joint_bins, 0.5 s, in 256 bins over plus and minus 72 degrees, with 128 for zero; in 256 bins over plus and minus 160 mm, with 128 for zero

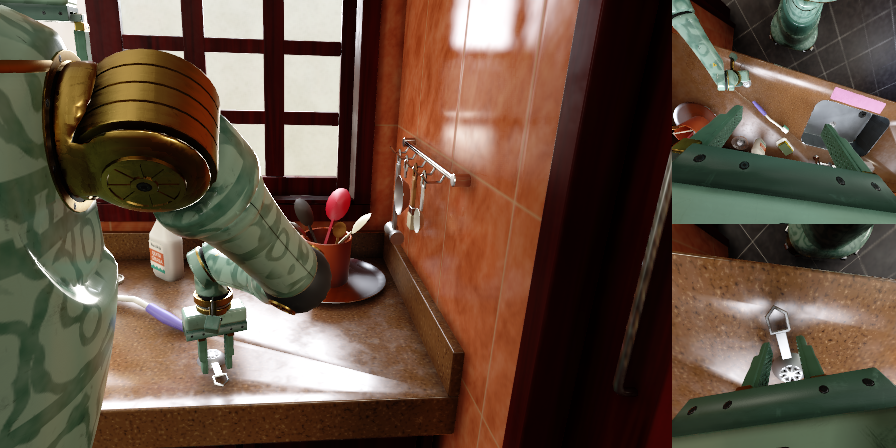R joints 38 29 -56 71 -160 93 169, 453 -241 924, -1 0 -100, -28 96 1, 34. L joints 127 4 -97 72 -95 119 -152, 411 -20 1451, 0 0 -100, 0 100 0, 110. Torso joints 548. Camera -392 -324 1495, 93 -15 -32, -15 -99 3

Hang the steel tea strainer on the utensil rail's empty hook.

127 127 128 125 128 126 128 80 128 128 128 128 128 128 128 255 128
